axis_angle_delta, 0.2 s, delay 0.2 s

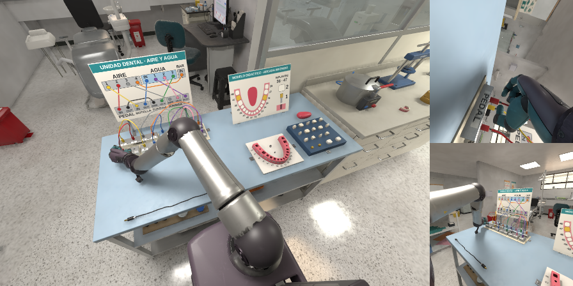R 703 409 877, 93 -5 -37, 8 99 9, 11, tips 17 29 106, 17 65 108, 7 44 74, -10 41 64, -21 39 58. Base. Camera 16 130 1605, 60 -21 -77, -33 -94 0

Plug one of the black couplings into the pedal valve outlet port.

position: -7.8 -0.6 8.0; rotation: 0.61 0.62 -0.50 21.7; gripper: 1.2; thumb: 0.0 -0.2 0.0; index: 0.0 0.1 0.0; middle: 0.0 0.0 0.0; ring: 0.0 -0.1 0.2; little: 0.0 0.0 0.2
base: 0.0 0.0 0.0
